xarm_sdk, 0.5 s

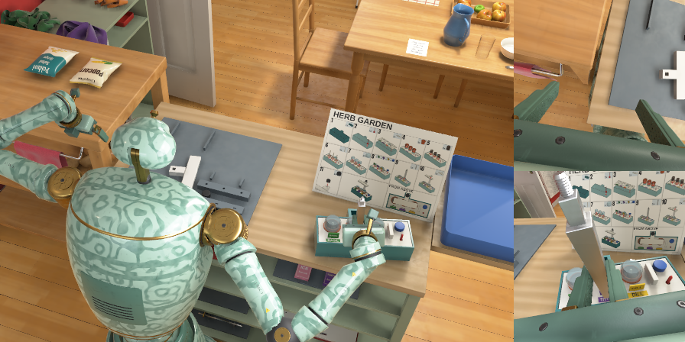R 313 -578 200, 90 19 -40, 25 -96 10, 19. L 362 332 227, 44 -1 -90, 0 -100 1, 110. Base. Camera -710 -568 1391, 67 20 -72, 30 -95 2
right.set_servo_cartesian([312.8, -578.1, 199.6, 166.1, -65.6, 27.1])
right.set_gripper_position(149)
left.set_servo_cartesian([362.0, 331.8, 227.4, 179.6, -25.9, 0.2])
left.set_gripper_position(850)
base.move(0.0, 0.0, 0.0)

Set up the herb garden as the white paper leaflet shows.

right.set_servo_cartesian([361.0, -567.7, 218.8, 164.8, -65.3, 28.3])
right.set_gripper_position(2)
left.set_servo_cartesian([361.9, 331.7, 227.5, 179.6, -25.9, 0.2])
base.move(0.0, 0.3, 0.0)
